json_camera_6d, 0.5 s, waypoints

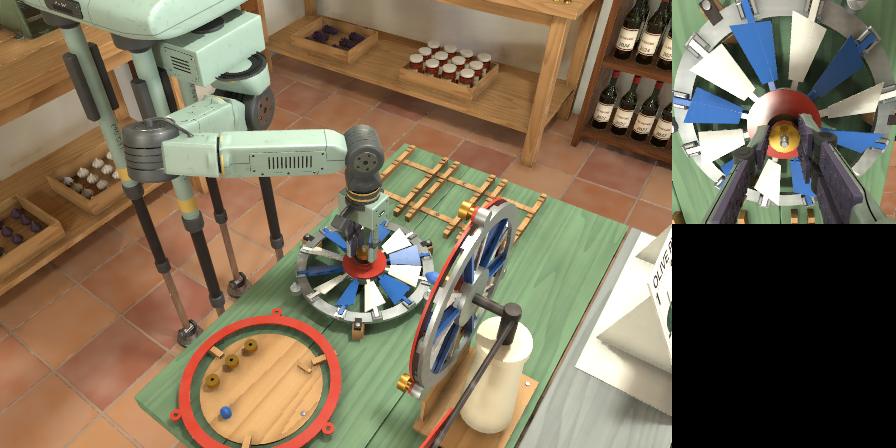R 57 51 1134, 4 73 68, -78 -40 48, 30. Base. Camera 907, -5 -72 -69
{"arm": {"position": [0.057, 0.051, 1.134], "rotation": [-0.624, 0.554, -0.551, -0.780, -0.402, 0.479], "gripper": 0.030}, "base": [0.000, 0.000, 0.000]}

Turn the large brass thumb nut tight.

{"arm": {"position": [0.056, 0.051, 1.135], "rotation": [-0.673, 0.533, -0.513, -0.738, -0.439, 0.512], "gripper": 0.045}, "base": [0.000, 0.000, 0.000]}
